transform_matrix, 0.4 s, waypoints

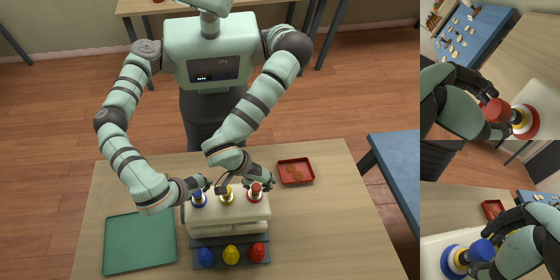R 567 -87 264, 0 0 -100, -54 84 0, 33, tips 13 17 104, 20 62 105, 5 62 105. L 566 82 263, 0 0 -100, -12 -99 0, 33, tips 13 -17 104, 20 -62 105, 5 -62 105. Base. Camera 817 -31 903, -55 -1 -83, 7 100 -6
right matrix: -0.841 -0.541 -0.001 0.567 -0.541 0.841 0.003 -0.087 0.000 0.003 -1.000 0.264; gripper: 0.033; thumb: 0.013 0.017 0.104; index: 0.020 0.062 0.105; middle: 0.005 0.062 0.105
left matrix: 0.992 -0.125 0.003 0.566 -0.125 -0.992 0.002 0.082 0.002 -0.002 -1.000 0.263; gripper: 0.033; thumb: 0.013 -0.017 0.104; index: 0.020 -0.062 0.105; middle: 0.005 -0.062 0.105
base: 0.000 0.000 0.000

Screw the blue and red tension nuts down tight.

right matrix: -0.841 -0.541 -0.001 0.567 -0.541 0.841 0.003 -0.087 0.000 0.003 -1.000 0.263; gripper: 0.028; thumb: 0.013 0.021 0.104; index: 0.020 0.058 0.105; middle: 0.005 0.057 0.105
left matrix: 0.992 -0.125 0.002 0.566 -0.125 -0.992 0.002 0.082 0.002 -0.002 -1.000 0.263; gripper: 0.028; thumb: 0.013 -0.021 0.104; index: 0.020 -0.058 0.105; middle: 0.005 -0.058 0.105
